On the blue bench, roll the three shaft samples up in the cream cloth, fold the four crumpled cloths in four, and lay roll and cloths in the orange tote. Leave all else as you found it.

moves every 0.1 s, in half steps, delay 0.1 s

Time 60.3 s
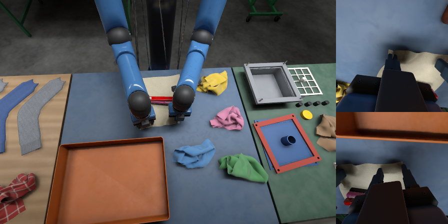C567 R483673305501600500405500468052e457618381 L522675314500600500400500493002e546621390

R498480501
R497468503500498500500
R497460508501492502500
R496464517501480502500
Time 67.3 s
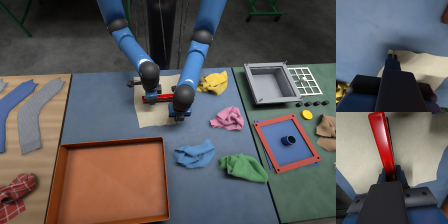C567 R490674337500600500512500401025e450624406 L522675314500600500400500493002e546621390

hold
R500500500500500500527
hold
hold
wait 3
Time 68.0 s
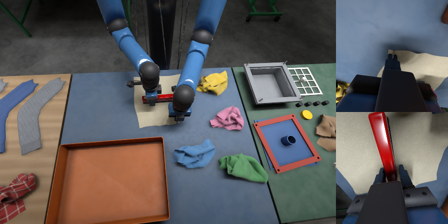C567 R490674337500600500512500401047e450624406 L522675314500600500400500493002e546621390

hold
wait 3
R500490500
R497480499
R496468500
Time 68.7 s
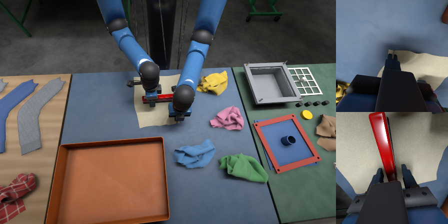C567 R490673337500600500512500401052e450624406 L522675314500600500400500493002e546621390

R496456500500502500500
R491450493500512500500
R484454483500522500500
R480470478500532500500
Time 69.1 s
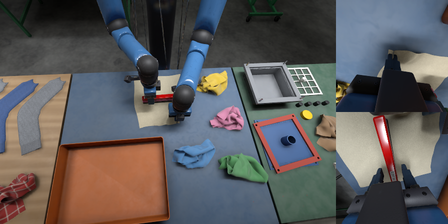C567 R489664337500600499508499400052e451624405 L522675314500600500400500493002e546621390

R480486476500536500500
R481496473500538500500
R481498473500538500500
R481500473501538502500
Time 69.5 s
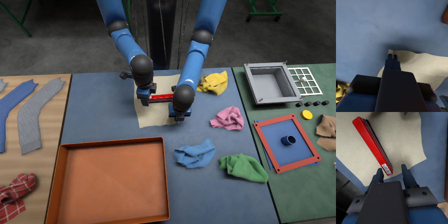C567 R484660331500600499482499402052e451624401 L522675314500600500400500493002e546621390

R481500473501538502500
R483498473500538500500
R487500473500536500500
R491502471500536500500
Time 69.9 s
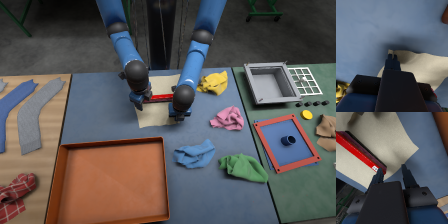C567 R480660325500600500454500411052e452623397 L522675314500600500400500493002e546621390

R495504472500538500500
R500506472500538500500
R504506473500538500500
R506506472500538500500
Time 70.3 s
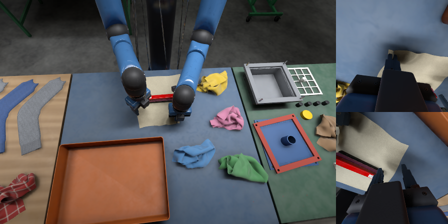C567 R479661319500600500431500428052e453622392 L522675314500600500400500493002e546621390

R508506471500538500500
R508508471500538500500
R508510471498538501500
R510516470498536501500
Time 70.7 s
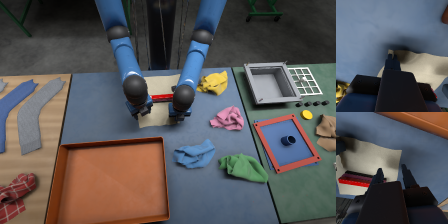C567 R481663313500600501413500451052e455620386 L522675314500600500400500493002e546621390

R510522472499534498500
R508534482499524498500
R505540491500512500500
R503534497500504500500
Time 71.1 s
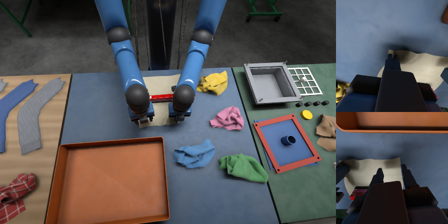C567 R482668307500600500404500474052e456618382 L522675314500600500400500493002e546621390

R502524499
hold
hold
R502500499
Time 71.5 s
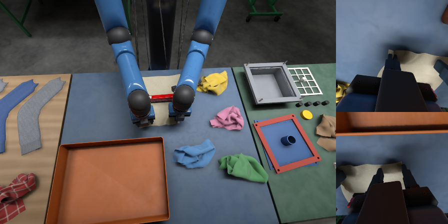C567 R483674307500600500403500475052e456618382 L522675314500600500400500493002e546621390

hold
hold
R500506500
R500514500500500500495
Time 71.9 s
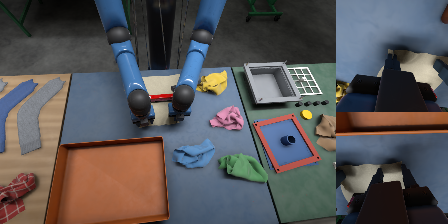C567 R483674307500600500403500475052e457618382 L522675314500600500400500493002e546621390

L498500501501500502500
R500504500500500500490 L497500499500500504500
L494500500499500509500
R498500501500500500492 L492498501500500511500
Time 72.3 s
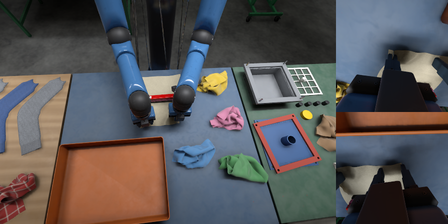C567 R483676307500600500403500475042e457618382 L521675314497600500400497493002e546621390

L491498499498500512500
R500500500500500500496 L491498499499500513500
L489496500499500513500
R500500500500500500494 L489496500499500513500
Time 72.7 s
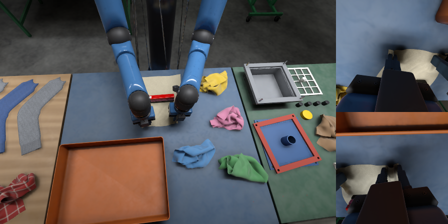C567 R483676307500600500403500475031e456618382 L519675314490599499401490493002e547622391

L491496499498500512500
R500500500500500500496 L491496499498500512500
L492498501499500509500
L496500501500500506500
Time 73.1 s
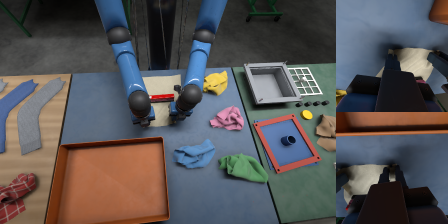C567 R483676307500600500403500475021e456618382 L517674314480598498402480494002e548622392

hold
L500500500
hold
R500500500500500500494
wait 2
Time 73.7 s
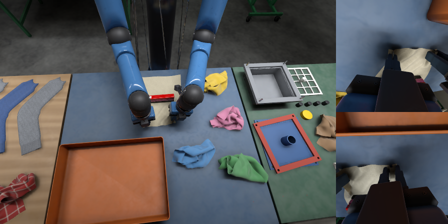C567 R483676307500600500403500475021e456618382 L517674314478597498403478494002e548622392

hold
hold
hold
R500500500500500500497
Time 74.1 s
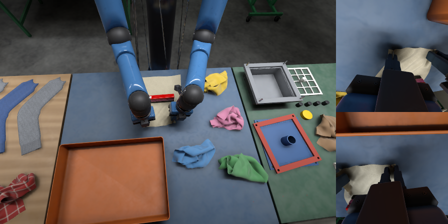C567 R483676307500600500403500475015e456618382 L517674314478598498403478494002e548622392

hold
hold
hold
R501500502500500500494
R501500502500500500494
